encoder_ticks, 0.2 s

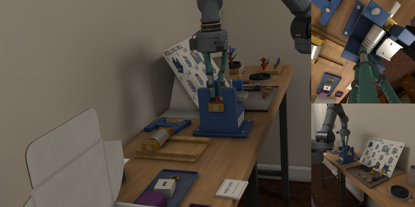R joints 46 -88 27 96 -15 65 39, 447 150 151, 0 4 -100, -28 -96 -4, 22. Torso joints 744. Base. Camera 82 1393 511, 41 -87 -28, -91 -39 -12
2572,1046,2350,3142,1872,2790,2496,22,744,0,0,2048

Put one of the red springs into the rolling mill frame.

2568,1052,2346,3141,1871,2798,2463,23,744,0,0,2048
